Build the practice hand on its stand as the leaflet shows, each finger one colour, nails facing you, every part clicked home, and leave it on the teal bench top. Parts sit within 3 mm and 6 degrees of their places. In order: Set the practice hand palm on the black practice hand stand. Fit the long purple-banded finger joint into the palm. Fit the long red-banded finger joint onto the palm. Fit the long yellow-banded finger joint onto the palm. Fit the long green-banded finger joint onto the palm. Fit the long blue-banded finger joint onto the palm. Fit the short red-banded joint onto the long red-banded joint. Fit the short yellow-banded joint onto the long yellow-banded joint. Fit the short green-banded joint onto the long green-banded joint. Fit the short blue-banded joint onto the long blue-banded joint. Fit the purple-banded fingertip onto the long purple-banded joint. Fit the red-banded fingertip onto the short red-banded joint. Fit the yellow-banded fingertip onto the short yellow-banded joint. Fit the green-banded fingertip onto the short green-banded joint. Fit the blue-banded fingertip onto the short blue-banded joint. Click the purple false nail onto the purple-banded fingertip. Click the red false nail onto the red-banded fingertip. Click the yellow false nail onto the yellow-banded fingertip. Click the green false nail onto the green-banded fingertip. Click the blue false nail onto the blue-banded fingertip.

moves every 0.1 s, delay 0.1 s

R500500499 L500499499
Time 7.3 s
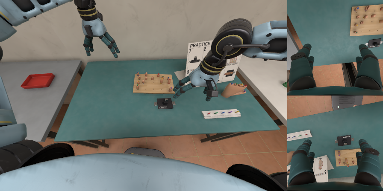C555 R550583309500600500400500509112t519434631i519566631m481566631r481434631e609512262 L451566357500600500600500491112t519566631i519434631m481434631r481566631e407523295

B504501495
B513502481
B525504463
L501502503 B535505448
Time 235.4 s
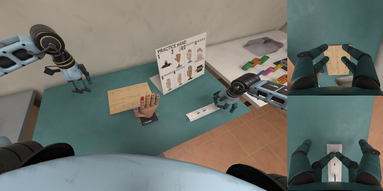C555 R619631324521597509539500408112t519434631i519566631m481507631r481492631e626549250 L428591324500600500478500598033t519524631i519475631m481476631r481524631e378543266

hold
R500497499
hold
hold
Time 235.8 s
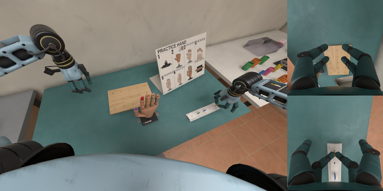C555 R619629324521597509539500408112t519434631i519566631m481507631r481492631e626548250 L428591324500600500478500598033t519524631i519475631m481476631r481524631e378543267

hold
R499488499
R496475499
R483462496
R467456493e500489496
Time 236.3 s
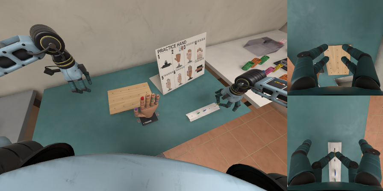C555 R618624324521597509539500408112t519434631i519566631m481507631r481492631e626548249 L428591324500600500478500598033t519524631i519475631m481476631r481524631e378543266

R450455490
R438457488
R432460487
R430462486
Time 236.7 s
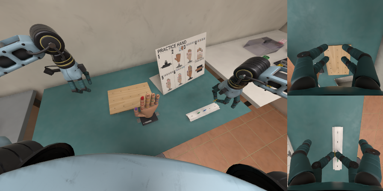C555 R601608321521597510539501408112t519434631i519566631m481507631r481492631e626544248 L428591324500600500478500598033t519524631i519475631m481476631r481524631e378543267

R429464486499501501500e486477532
R429464485e482473535
R428464485e476470539
R428464485e471470540
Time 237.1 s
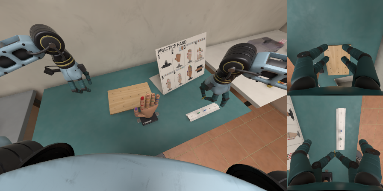C555 R576595316522597510538501407112t519434631i519566631m481507631r481492631e622537258 L428591324500600500478500598033t519524631i519475631m481476631r481524631e378543267

R428464485e465469541
R429464485e459469539
R429464485e454468536
R429464485
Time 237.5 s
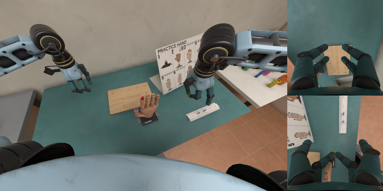C555 R551582311522597509538500407112t519434631i519566631m481507631r481492631e610526272 L428591324500600500478500598033t519524631i519475631m481476631r481524631e378543267

R429464485
R431465485
R437470486
R444477488
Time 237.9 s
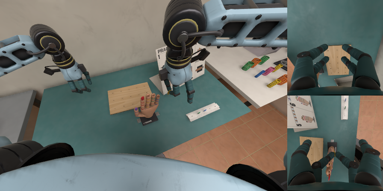C555 R526569306522597509538500407112t519434631i519566631m481507631r481492631e591515283 L428591324500600500478500598033t519524631i519475631m481476631r481524631e378543266

R455488490
R466499491
R480509494
R491515497
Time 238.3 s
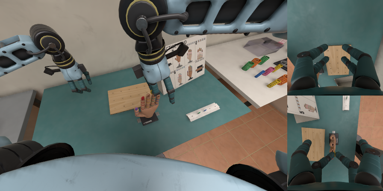C555 R511566303522597509538500407112t519434631i519566631m481507631r481492631e576511286 L428591324500600500478500598033t519524631i519475631m481476631r481524631e379543267

R498513499
hold
hold
hold
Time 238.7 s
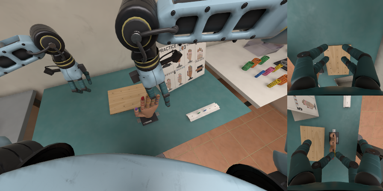C555 R509570302521597509538500407112t519434631i519566631m481507631r481492631e574512288 L428591324500600500478500598033t519524631i519475631m481476631r481524631e378543266

hold
hold
R502499498
hold
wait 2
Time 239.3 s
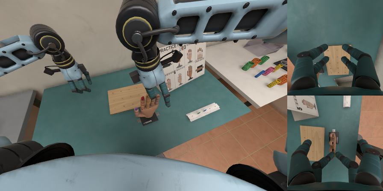C555 R510569302521597509538500407112t519434631i519566631m481507631r481492631e574512288 L428591324500600500478500598033t519524631i519475631m481476631r481524631e378543266

R501500499
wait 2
R500500503495498498500
R498501506490496496500
R498502506491496496500
R499502504
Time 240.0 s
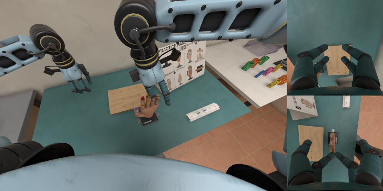C555 R509570303523597504540494408112t519434631i519566631m481507631r481492631e572513289 L428591324500600500478500598033t519524631i519475631m481476631r481524631e378543267

R500502501
R501502499
R501503499
R501504499
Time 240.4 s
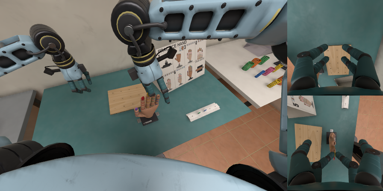C555 R509570304525597501541490409112t519434631i519566631m481507631r481492631e570514290 L428591324500600500478500598033t519524631i519475631m481476631r481524631e378543266

R501504499
R501503499
hold
hold
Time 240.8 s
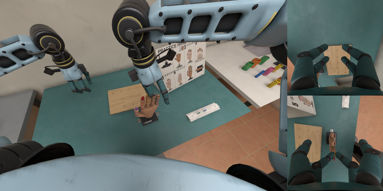C555 R509572304525597501541490409112t519434631i519566631m481507631r481492631e570515290 L428591324500600500478500598033t519524631i519475631m481476631r481524631e378543266

R501500499
hold
hold
Rm500508499r500492499
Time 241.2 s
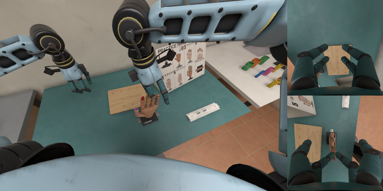C555 R509572305525597501541490409112t519434631i519566631m481507631r481492631e570515290 L428591324500600500478500598033t519524631i519475631m481476631r481524631e378543266

Rm500507499r500493499
Rm500507499r500493499
Rm500507500r500493500
Rm500503501r500497501
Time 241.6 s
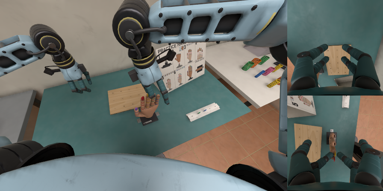C555 R509572305525597501541490409112t519434631i519566631m481513630r481486630e570515290 L428591324500600500478500598033t519524631i519475631m481476631r481524631e378543266

Rm500501501r500500501
hold
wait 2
R502498498505502502500
R502497497509504504500
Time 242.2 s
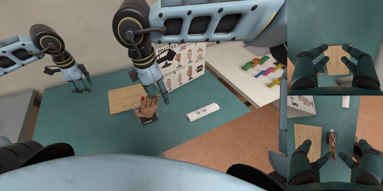C555 R509572305525597501541490409112t519434631i519566631m481516631r481485631e570515290 L428591324500600500478500598033t519524631i519475631m481476631r481524631e378543266

R502497497509504504500e508491493
hold
hold
R501500499
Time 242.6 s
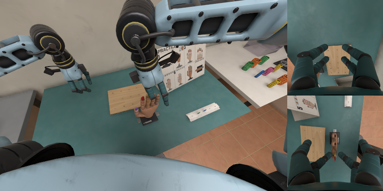C555 R509572304521597509538500407112t519434631i519566631m481516631r481485631e573512289 L428591324500600500478500598033t519524631i519475631m481476631r481524631e378543267

hold
Rm500493500r500509499
Rm500483493r500516493
Rr500516493
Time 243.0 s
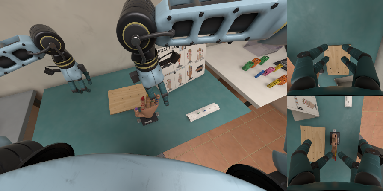C555 R509572304521597509538500407112t519434631i519566631m481513631r481489630e573512288 L428591324500600500478500598033t519524631i519475631m481476631r481524631e378543266

Rm500485492r500514492
Rm500484491r500515491
hold
hold
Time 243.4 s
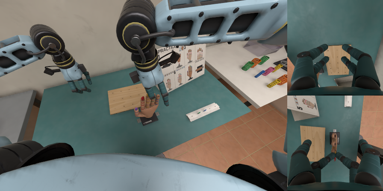C555 R509572304521597508538500407112t519434631i519566631m481507628r481494628e573512288 L428591324500600500478500598033t519524631i519475631m481476631r481524631e378543266

hold
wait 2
R500500499500497500500
R500502500500494500500
R501503500
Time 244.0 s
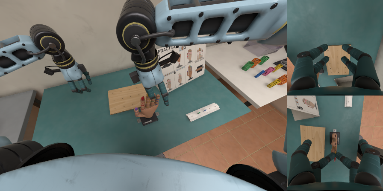C555 R509572304521597509540500408112t519434631i519566631m481507628r481494628e573512288 L428591324500600500478500598033t519524631i519475631m481476631r481524631e378543266

R501504500
R501505499
R501507499
R501508499
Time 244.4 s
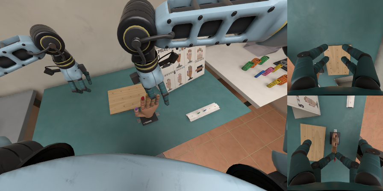C555 R509573305521597510543500410112t519434631i519566631m481507628r481494627e573513289 L428591324500600500478500598033t519524631i519475631m481476631r481524631e378543267

R502508499
hold
hold
R501501500
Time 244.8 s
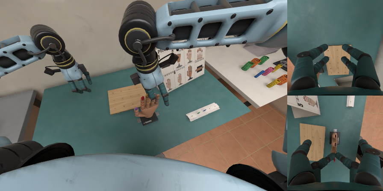C555 R509573305520597509543500410112t519434631i519566631m481507627r481494626e574514289 L428591324500600500478500598033t519524631i519475631m481476631r481524631e378543267

R501497500
R500497499
hold
hold
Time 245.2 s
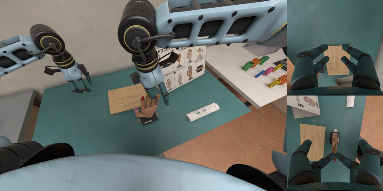C555 R509573305521597509543500410112t519434631i519566631m481507628r481494627e573513289 L428591324500600499478501598033t519524631i519475631m481476631r481524631e378543266

R501499498
hold
Rm500503500r500496500
R501499499m500508499r500492499
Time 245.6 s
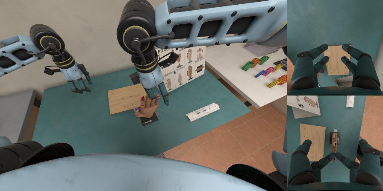C555 R509573304521597509543500410112t519434631i519566631m481507628r481493627e573513289 L428591324500600500478500598033t519524631i519475631m481476631r481524631e378543266

hold
Rm500508499r500492499
Rm500509502r500491502
Rm500506503r500494503
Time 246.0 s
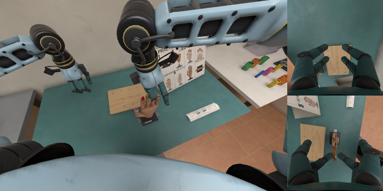C555 R509572304521597509543500410112t519434631i519566631m481515627r481485626e573513289 L428591324500600500478500598033t519524631i519475631m481476631r481524631e378543266

Rm500503503r500498503
Rm500501502r500500503
Rr500500502
Rm500500501
hold
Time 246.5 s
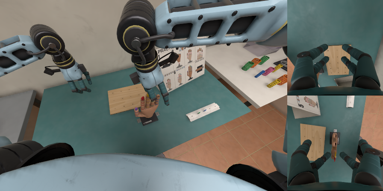C555 R509572304521597509543500410112t519434631i519566631m481520631r481480631e573513289 L428591324500600500478500598033t519524631i519475631m481476631r481524631e378543266

hold
Rm500505500r500494500
hold
Rm500505500
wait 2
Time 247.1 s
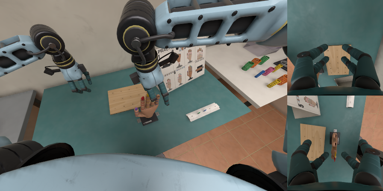C555 R509572304521597509543500410112t519434631i519566631m481525631r481475631e573513289 L428591324500600500478500598033t519524631i519475631m481476631r481524631e378543266

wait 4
R500502500501506499500
R499506500501511498500
R499510500501511498500
R499513499
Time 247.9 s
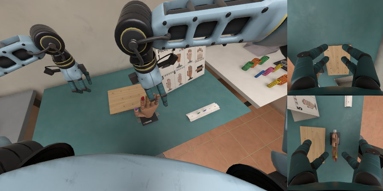C555 R508574305523597508535500406112t519434631i519566631m481525631r481474631e572513289 L428591324500600500478500598033t519524631i519475631m481476631r481524631e378543266

R500513499
R501512499
hold
hold
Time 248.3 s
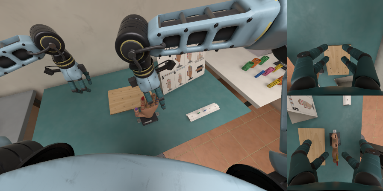C555 R508578305524597508532500405112t519434631i519566631m481525631r481474631e570514290 L428591324500600500478500598033t519524631i519475631m481476631r481524631e378543266

hold
R501500498
hold
Rm500491500r500507500
Rm500485497r500513498
Rm500483495r500517495
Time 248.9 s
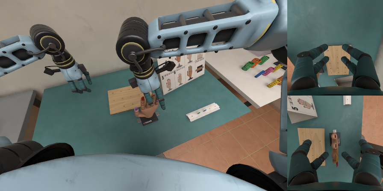C555 R508579305524597508532500405112t519434631i519566631m481524631r481475631e570514290 L428591324500600500478500598033t519524631i519475631m481476631r481524631e378543266

Rm500483494r500517494
Rm500484493r500516493
Rm500484493r500516493
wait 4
R501499500500497501500
R501499500500494502500
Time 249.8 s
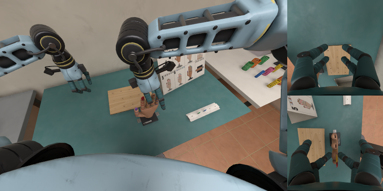C555 R508579305524597508532500405112t519434631i519566631m481514629r481485629e570514290 L428591324500600500478500598033t519524631i519475631m481476631r481524631e378543266

R502499500499491503500
R502500500499491503500
hold
hold
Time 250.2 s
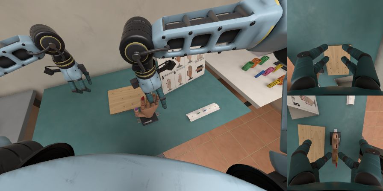C555 R509579305521597509540500409112t519434631i519566631m481514629r481485629e573515290 L428591324500600500478500598033t519524631i519475631m481476631r481524631e378543266

R501499499500501500500
R500499498501502499500
hold
hold
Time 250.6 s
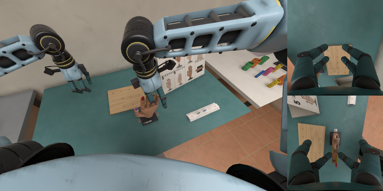C555 R509579305520597509541500409112t519434631i519566631m481514629r481485629e573515290 L428591324500600500478500598033t519524631i519475631m481476631r481524631e378543266

R501499499
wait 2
Rm500509499r500490499
Rm500507498r500492499
Rm500507498r500492498
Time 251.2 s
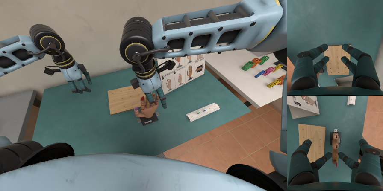C555 R508579305521597510541500409112t519434631i519566631m481517629r481482629e572515290 L428591324500600500478500598033t519524631i519475631m481476631r481524631e378543266

Rm500510500r500491500
Rm500506502r500495502
Rm500503503r500498503
hold
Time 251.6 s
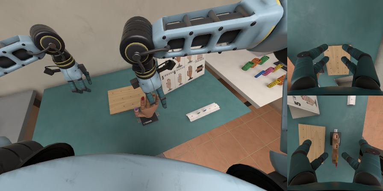C555 R508579305521597510541500409112t519434631i519566631m481526629r481473629e572515290 L428591324500600500478500598033t519524631i519475631m481476631r481524631e378543266

Rm500500502
Rm500500501r500501501
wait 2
R501493499500501500500
R501486498500502500500
R502481497500503500500
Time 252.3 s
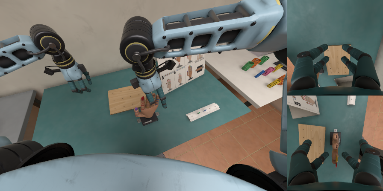C555 R508578305521597510540500409112t519434631i519566631m481526631r481474631e572515290 L428591324500600500478500598033t519524631i519475631m481476631r481524631e378543266

R502482495
R502487496
hold
R501498498
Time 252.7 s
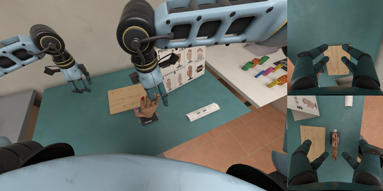C555 R509572304521597509538500407112t519434631i519566631m481526631r481474631e573513289 L428591324500600500478500598033t519524631i519475631m481476631r481524631e378543267

hold
hold
R502490499
R504481499
R513481500
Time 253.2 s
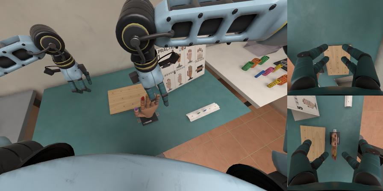C555 R509571304521597509538500407112t519434631i519566631m481526631r481474631e573512288 L428591324500600500478500598033t519524631i519475631m481476631r481524631e378543266

R525490500
R542508502
R555525503e548514488
R563538504
